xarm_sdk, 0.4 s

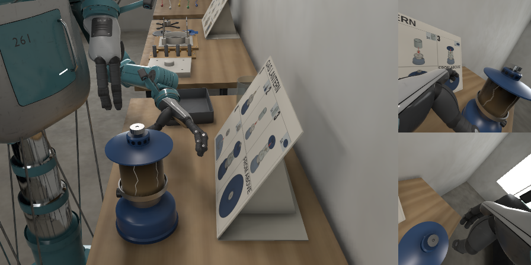R 448 -151 322, 0 -1 -100, 49 -87 0, 39, tips 15 20 124, 24 73 125, 6 74 125. L 459 -10 137, -1 -88 -48, -100 1 0, 96, tips 15 36 106, 21 -130 107, 4 -130 108. Base. Camera 858 -667 608, -37 79 -49, 91 42 -2
right.set_servo_cartesian([447.9, -151.4, 322.1, 179.9, 0.4, 29.3])
right.set_gripper_position(344)
right.move_thumb(15.2, 19.8, 124.3)
right.move_index(23.7, 73.5, 125.2)
right.move_middle(6.1, 73.9, 124.9)
left.set_servo_cartesian([458.9, -9.9, 136.9, 179.9, -61.1, -90.4])
left.set_gripper_position(850)
left.move_thumb(14.7, 35.8, 106.5)
left.move_index(21.2, -129.7, 106.9)
left.move_middle(4.0, -130.3, 108.1)
base.move(0.0, 0.0, 0.0)

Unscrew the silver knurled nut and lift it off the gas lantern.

right.set_servo_cartesian([462.3, -114.0, 291.7, 180.0, -0.2, 16.9])
right.set_gripper_position(342)
right.move_thumb(15.3, 19.7, 124.7)
right.move_index(23.6, 73.6, 125.0)
right.move_middle(6.1, 73.2, 124.9)
left.set_servo_cartesian([462.1, -38.4, 126.2, 179.6, -74.2, -89.8])
left.move_thumb(14.7, 35.9, 106.4)
left.move_index(21.2, -129.9, 106.8)
left.move_middle(4.0, -130.3, 108.0)
base.move(0.0, -0.2, 0.0)
